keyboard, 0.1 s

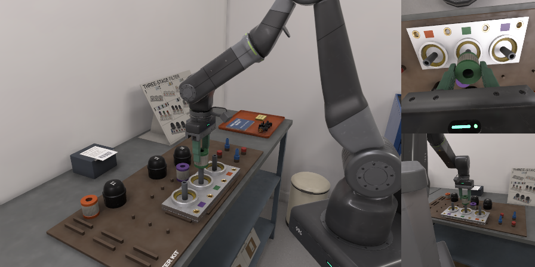R 2 406 804, 0 100 0, -48 0 -87, 44. Base. Camera 543, 0 38 92, 100 0 0

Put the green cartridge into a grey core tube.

> d1 f4 x10
